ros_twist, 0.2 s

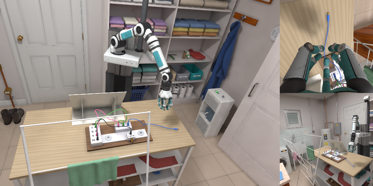R 511 504 180, 25 13 -96, 71 -70 10, 29, tips 0 -23 146, 21 -7 147, 13 18 147, -13 18 147, -22 -7 147. Base. Camera 1684 361 1096, -82 -5 -57, -14 98 12

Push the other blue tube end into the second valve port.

twist: {linear: {x: 0.009, y: 0.007, z: -0.007}, angular: {x: 0.21, y: 0.23, z: -0.17}}
gripper: {position: 0.029}
thumb: {thumb_x: 0.000, thumb_y: 0.000, thumb_z: 0.000}
index: {index_x: 0.000, index_y: 0.000, index_z: 0.000}
middle: {middle_x: 0.000, middle_y: 0.000, middle_z: 0.000}
ring: {ring_x: 0.000, ring_y: 0.000, ring_z: 0.000}
little: {little_x: 0.000, little_y: 0.000, little_z: 0.000}
cmd_vel: {linear: {x: 0.000, y: 0.000}, angular: {z: 0.00}}
